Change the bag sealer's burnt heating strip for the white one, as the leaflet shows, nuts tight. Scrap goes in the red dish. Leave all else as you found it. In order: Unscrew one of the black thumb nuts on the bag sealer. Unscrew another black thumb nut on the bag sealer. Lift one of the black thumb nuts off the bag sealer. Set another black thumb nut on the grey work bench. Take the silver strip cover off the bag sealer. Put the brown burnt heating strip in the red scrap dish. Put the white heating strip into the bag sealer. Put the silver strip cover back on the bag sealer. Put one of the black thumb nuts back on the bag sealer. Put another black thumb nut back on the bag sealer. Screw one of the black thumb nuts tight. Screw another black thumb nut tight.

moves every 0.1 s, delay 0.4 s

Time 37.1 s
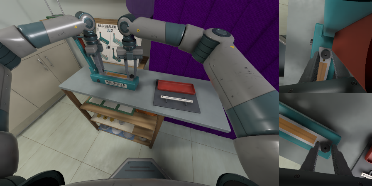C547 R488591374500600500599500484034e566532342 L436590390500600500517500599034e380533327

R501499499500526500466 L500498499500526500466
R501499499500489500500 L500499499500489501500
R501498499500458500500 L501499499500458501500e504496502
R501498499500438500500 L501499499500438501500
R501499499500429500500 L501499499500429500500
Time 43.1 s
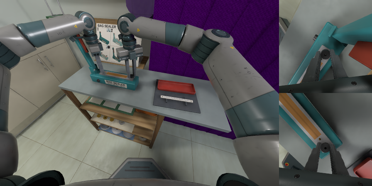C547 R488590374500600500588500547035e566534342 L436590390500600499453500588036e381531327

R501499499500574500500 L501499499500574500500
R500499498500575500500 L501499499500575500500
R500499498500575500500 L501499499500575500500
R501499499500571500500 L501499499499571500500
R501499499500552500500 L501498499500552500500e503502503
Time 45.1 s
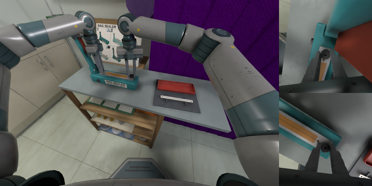C547 R488590374500600500599500511025e566533342 L436590390500600500490500599026e381531327

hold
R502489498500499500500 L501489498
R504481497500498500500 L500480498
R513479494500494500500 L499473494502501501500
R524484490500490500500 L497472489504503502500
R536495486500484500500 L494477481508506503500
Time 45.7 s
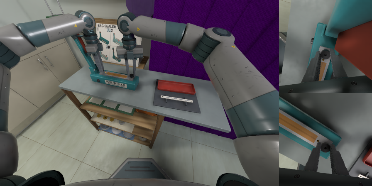C547 R488589374500600500599500511025e566532342 L436589390500600500489500599026e381531327

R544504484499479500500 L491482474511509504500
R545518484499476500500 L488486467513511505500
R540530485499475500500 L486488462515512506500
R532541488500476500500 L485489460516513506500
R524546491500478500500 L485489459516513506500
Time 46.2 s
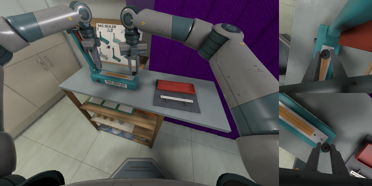C547 R495584371500600501597500524026e576530340 L435580387498600506493494600026e376526322

R516546494500484500500 L485488458516514507500
R510541496500490500500 L485488458516513507500
R505532497500495500500 L486489460516513507500e470502462
R503521498 L488490463515512506500
R501512499 L491491469512510505500
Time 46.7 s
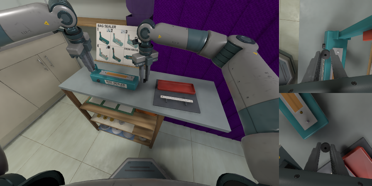C547 R509598366500600500584500554025e590541339 L428576372493596529512472595026e361526308

R501505499500500500519 L494493476508507503500
L496495486505504502500
L499497493502502501500
L500498497
hold
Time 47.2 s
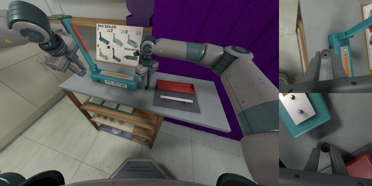C547 R511609366500600500581500559026e591547339 L423572358492586550530455584026e350527294

hold
R500488499
R500477499501499501500
R496465501503496504500
R492458503505492507503
R487457505507489510500
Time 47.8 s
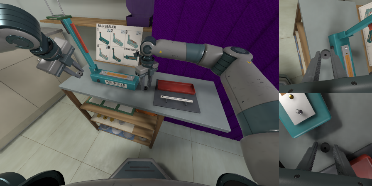C547 R511609366500600500581500559044e591547339 L422571356492585552532453582026e349528292

R483460506509486512500
R478465507510485514500
R474470509510485514503
R471474510510485514500
R468477510510485514500
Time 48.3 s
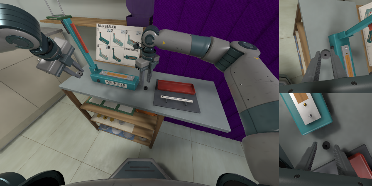C547 R508595367492600505575503566047e593540338 L422571356492585552532453582026e349528292

R465478511510484515500
R464480511510484515503
R464480511510485515500
R464481511510485515500
R465482510510486514500
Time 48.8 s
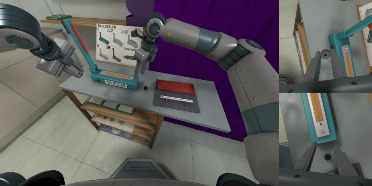C547 R496584371472595515559505581050e594541337 L422571356492585552532453582026e349528292

R467483509509487513500
R473486507508489511500e492510503
R480489505506492508503
R489492503504495505500
R495496501
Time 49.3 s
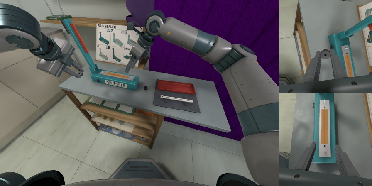C547 R481577376450585519539503592053e591546339 L422571356492585552532453582026e349528292

hold
hold
hold
hold
hold
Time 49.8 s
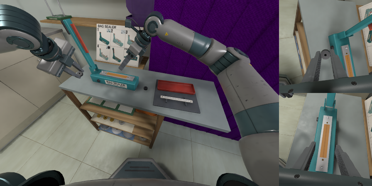C547 R475574378442579519531500595056e590548339 L422572356492585552532453582026e349528292

R495506500
R489514502
R480524505
R475530507500500501500
R474532508
R476532507
R479528506
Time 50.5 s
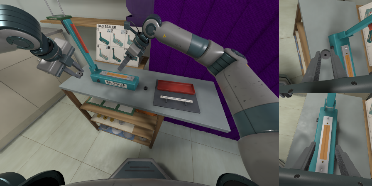C547 R472578379442579519531500595056e587550340 L422572356492585552532453582026e349528293

R483525504
R488519502
R493513501
R498508500
hold
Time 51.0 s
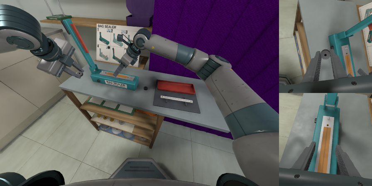C547 R462590382441579518530500595056e579558342 L422572356492585552532453582026e349528292

hold
hold
R501498499500500500460
R501498499500500500460
R501498499500500500460
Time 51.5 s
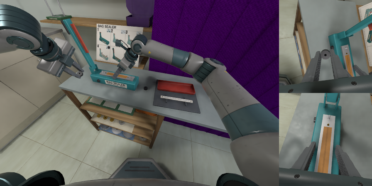C547 R460594383441579519531500595056e578560342 L422572356492585552532453582026e349528292

R500498499500500500490
R500498499500500500490
R501498499500500500490
R501499499
hold
hold
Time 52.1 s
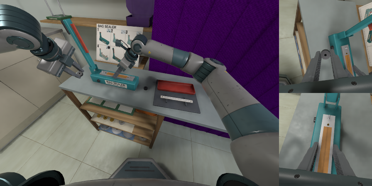C547 R460594383441579519531500595041e578560342 L422572356492585552532453582026e349528292

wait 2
R501489499
R501480498
R500472496
R499471492
R496476482
R493484471
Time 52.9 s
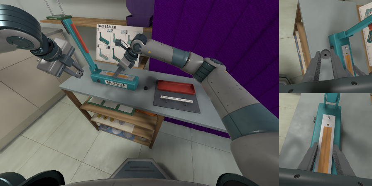C547 R460592383441579519531500595041e578558342 L422572356492585552532453582026e349528292

R489496458
R487507450
R487524450
R489538457
R492547468
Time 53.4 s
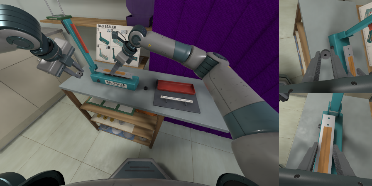C547 R458584375441579519531500595041e577553342 L422572356492585552532453582026e349528292

R495548478
R497543487e502529497
R499536492e502523497
R500526496e501515498
R501517498
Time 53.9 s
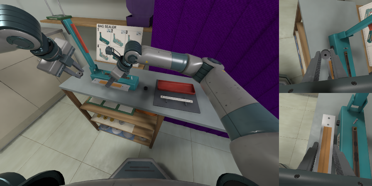C547 R453598360441579519531500595041e576562342 L422572356492585552532453582026e349528293

R501509499
R501504499501500500514
hold
hold
R501499499
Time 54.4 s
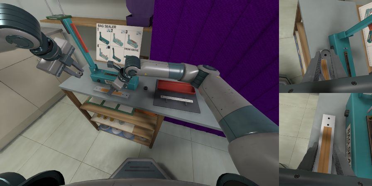C547 R453609358441579518531500595041e576568341 L422571356492585552532453582026e349527293

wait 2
R501489499
R501477499
R501462499
R502453500500500500496
R505447505
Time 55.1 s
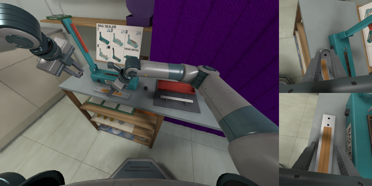C547 R453609358441579519531500595055e576568341 L422571356492585552532453582026e349527293

R510447512500500500493
R519455525
R526466537500500500494
R531478544
R532485545500500500497
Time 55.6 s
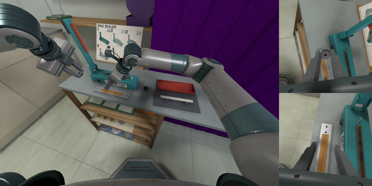C547 R454592360441579519531500595045e576557342 L422571356492585552532453582026e349527293

R528491538
R521494529
R513496517
hold
hold
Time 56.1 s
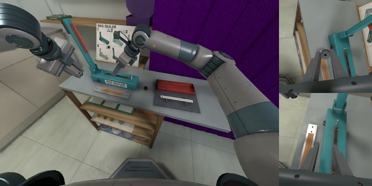C547 R465582376442579519530500595036e583552341 L422571356492585552532453582026e349527292

hold
hold
R494509501
R487519504
R482527506
R481528506500500501500
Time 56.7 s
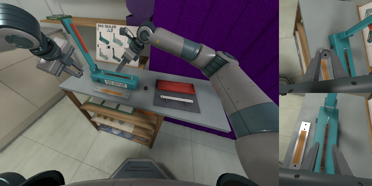C547 R468581380442579519531500595036e584552341 L422571356492585552532453582026e349527292

R486524504
R491518502
R496510501
hold
hold
